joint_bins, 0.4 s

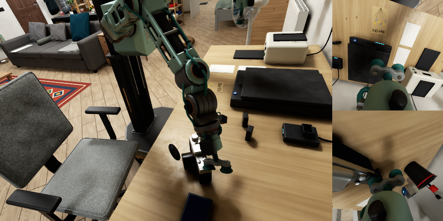R joints 119 30 -14 76 12 -5 52, 609 -651 87, 36 -45 -82, 93 10 35, 40. L joints 139 -14 33 72 27 -63 9, 582 -15 300, 0 0 -100, 0 100 0, 40. Torso joints 609. Camera 650 -949 537, -39 69 -61, 91 38 -15

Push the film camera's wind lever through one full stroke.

108 128 138 86 160 89 166 255 128 128 128 128 128 128 128 255 128
